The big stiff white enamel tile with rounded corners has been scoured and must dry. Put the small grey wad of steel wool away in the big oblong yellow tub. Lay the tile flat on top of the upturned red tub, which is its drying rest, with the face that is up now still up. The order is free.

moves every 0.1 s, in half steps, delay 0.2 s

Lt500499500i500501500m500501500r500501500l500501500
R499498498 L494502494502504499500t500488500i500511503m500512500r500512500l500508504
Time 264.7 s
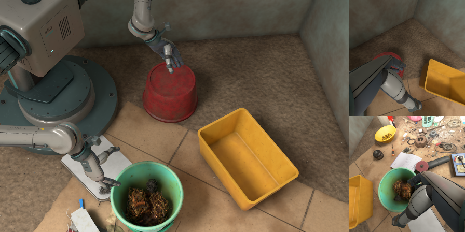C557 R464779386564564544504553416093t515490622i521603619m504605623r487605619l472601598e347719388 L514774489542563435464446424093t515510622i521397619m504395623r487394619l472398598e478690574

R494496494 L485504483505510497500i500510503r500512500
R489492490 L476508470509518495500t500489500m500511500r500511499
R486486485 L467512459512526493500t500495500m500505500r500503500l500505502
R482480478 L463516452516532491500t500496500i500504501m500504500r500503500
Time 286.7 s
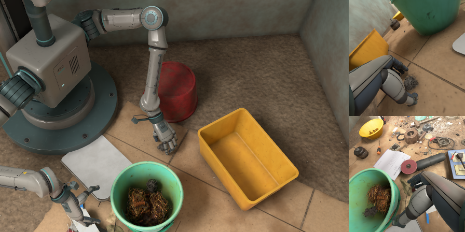C557 R445811365564564544504554416093t515490622i521603619m504605623r487605619l472601598e333787394 L503865452501600495441505581067t515493622i521412623m504411623r487411619l472411604e492756536

L502508499498530501500t500498500i500502500m500503500l500499500
L502514499501524502500t500491500i500504501m500503500l500502501
L502520499501516502500t500502500i500499500m500501500
Lt500503500i500499500
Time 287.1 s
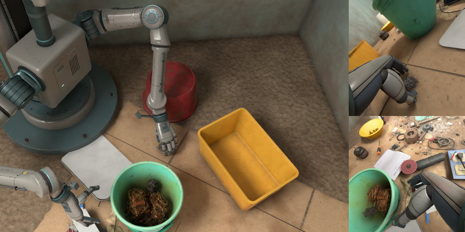C557 R445811365564564544504554416093t515490622i521603619m504605623r487605619l472601598e333787394 L503867452499600495461504592059t515488622i521415623m504414623r487413619l472411604e492757537

L500508500500502500500
L498508501t499504501
Lt499505501
hold
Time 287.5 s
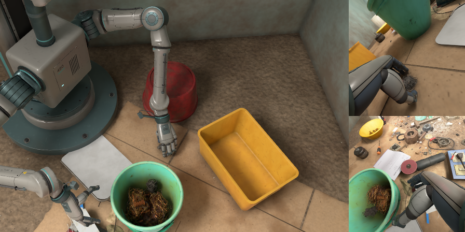C557 R445811365564564544504553416093t515490622i521603619m504605623r487605619l472601598e333787394 L503868452499600495465504594059t516488622i521414623m504414623r487413619l472413605e492758536

L500504504t498506501
L501500506t499499501i500503500m500506500r500507500l500505501
Lt499491500i500509500m500512500r500513500l500511503
Lt499490500i500509500m500512500r500512500
Lt499491500i500508500m500512500r500512500l500508501
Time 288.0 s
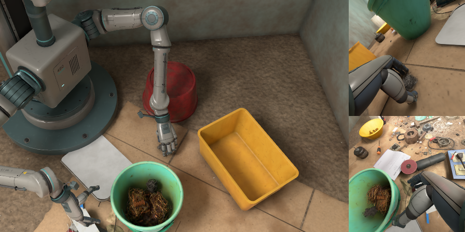C557 R445811365564564544504554416093t515490622i521603619m504605623r487605619l472601598e333787394 L503867452499600495465504593054t516488623i521418623m504420623r487420619l472418606e492757536

Lt500494500i500508500m500512500r500512500l500512501
Lt500494499i500515499m500511500r500511500l500509500
Lt500497500i500509500m500501500r500505500
Lt500499499i500503500m501502499r500504500l500504500
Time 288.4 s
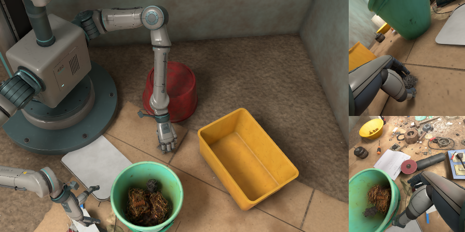C557 R445811365564564544504554416093t515490622i521603619m504605623r487605619l472601598e333787394 L503867452499600495465504594034t515481623i521430623m503434624r487435619l472432608e492757537

Lt500496499l500504500
Lm500503499
Li500502499
Li500502499
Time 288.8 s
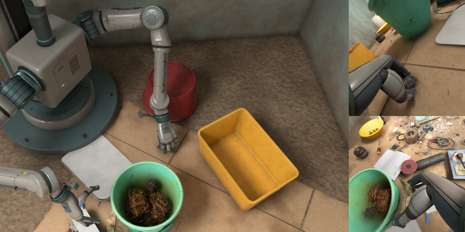C557 R445811365564564544504554416093t515490622i521603619m504605623r487605619l472601598e333787394 L504868452499600495465504593034t515482622i521431624m504434623r487439619l472436608e492757537

hold
L500500500
L502492499
L502482499t501497500m500502500
L500470500e493476504
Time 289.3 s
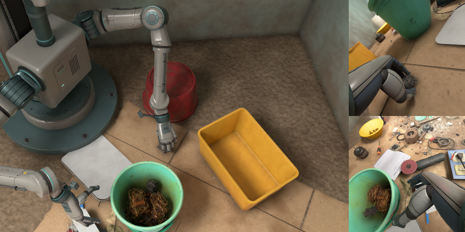C557 R445811365564564544504554416093t515490622i521603619m504605623r487605619l472601598e333787394 L503867452499600495464504593034t515481622i521431623m504434623r487439619l472437608e492757537

L500462500
L500454500t500497499
L500452500
L500460500
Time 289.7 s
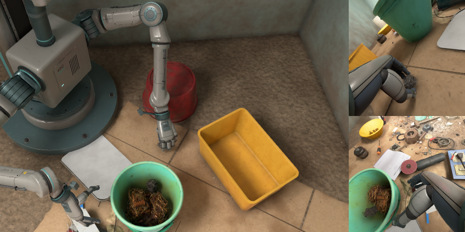C557 R445811365564564544504554416093t515490622i521603619m504605623r487605619l472601598e333787394 L504860452499600495464505593034t516482622i521431623m504434623r487439619l472437608e490750537

L500474500
L500488500
L500496500
hold
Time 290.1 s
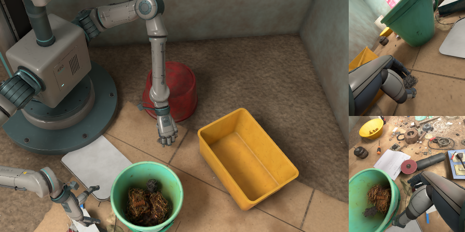C557 R445811365564564544504554416093t515490622i521603619m504605623r487605619l472601598e333787394 L504853452499600495464505593034t515482622i521431623m504434623r487439619l472437608e487743537

hold
L503490501499492498500
L504478502497484495500
L504466502496476493500
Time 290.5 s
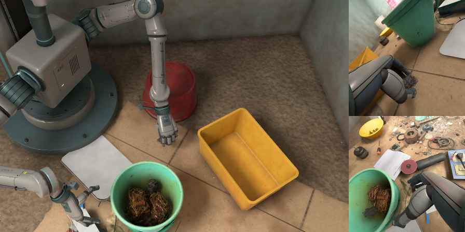C557 R445811365564564544504554416093t515490622i521603619m504605623r487605619l472601598e333787394 L504852452500600495462505593034t515482622i521431623m504434623r487439619l472437608e486743537

L506460503495468491500e494486522
L508454502494466490500e492484518
L508454502494466490500e486478508
L508454502493464492500e480472498
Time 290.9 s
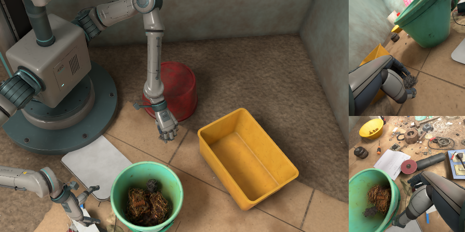C557 R445811365564564544504554416093t515490622i521603619m504605623r487605619l472601598e333787394 L505843453507599491444511582034t515482622i521431623m504434623r487439619l472437608e485739541

L508454502493464492500e479470492
L508452502494466490500e476470486
L510452501494466490500e474470483
L514454501495464491500e475472480
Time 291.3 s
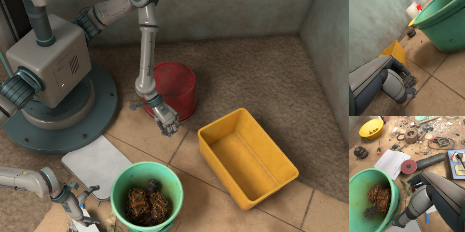C557 R445811365564564544504554416093t515490622i521603619m504605623r487605619l472601598e333787394 L508833453517598489425520563034t515482622i521431623m504434623r487439619l472437608e480733540

L521452500496464493500
L530450496497466495500
L540452493498466497500
L554456489500470500500
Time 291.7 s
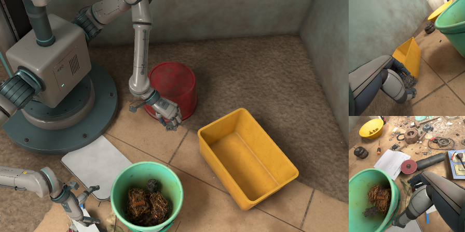C557 R445811365564564544504554416093t515490622i521603619m504605623r487605619l472601598e333787394 L512822453524597491412526541034t515482622i521431623m504434623r487439619l472437608e475727536

L566462487500476504500
L574472484502484508500
L578482480504492511500
L582490478505498516500
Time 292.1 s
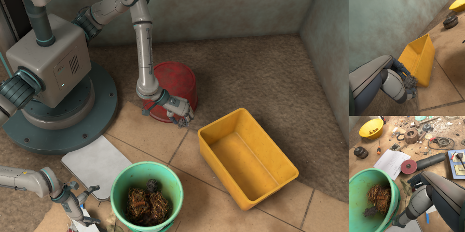C557 R445811365564564544504553416093t515490622i521603619m504605623r487605619l472601598e333787394 L526814451522597496406523524034t515482622i521431623m504434623r487439619l472437608e474728533

L583496479505502516500
L583496479505504516500
L582498478505504516500
L582508478507506517500
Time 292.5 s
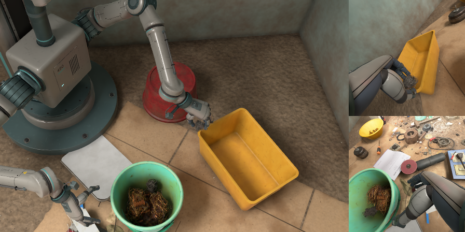C557 R445811365564564544504553416093t515490622i521603619m504605623r487605619l472601598e333787394 L543813446510600500403509524034t515482622i521431623m504434623r487439619l472437608e481737528

L577522481507506517500
L559546486506506515500
L539566491505506513500
L519578496506506510500
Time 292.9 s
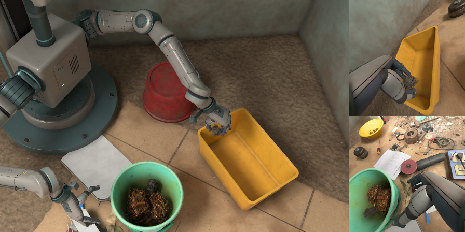C557 R445811365564564544504553416093t515490622i521603619m504605623r487605619l472601598e333787394 L558818443496600505404495528034t515482622i521431623m504434623r487439619l472437608e486754518

L505580501504504507500
L498580501503504505500
L498578501503504505500
L498576501
